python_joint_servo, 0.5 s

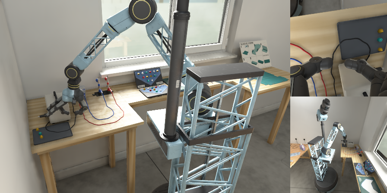R joints -61 31 4 106 -5 33 -19, 363 620 95, 9 16 -98, 4 99 16, 25, tips 0 -25 158, 30 124 157, 0 23 160, -30 124 157. Torso joints 478. Base. Camera -785 579 773, 84 -29 -46, -31 -95 3
arm.servo_j([-1.064, 0.540, 0.071, 1.852, -0.083, 0.569, -0.339])
arm.gripper.move(0.025)
arm.move_thumb(0.000, -0.025, 0.158)
arm.move_index(0.030, 0.124, 0.157)
arm.move_middle(0.000, 0.023, 0.160)
arm.move_ring(-0.030, 0.124, 0.157)
torso.move(0.478)
base.move(0.000, 0.000, 0.000)

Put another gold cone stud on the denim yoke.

arm.servo_j([-1.058, 0.775, 0.129, 1.478, -0.122, 0.887, -0.486])
arm.move_index(0.030, 0.124, 0.158)
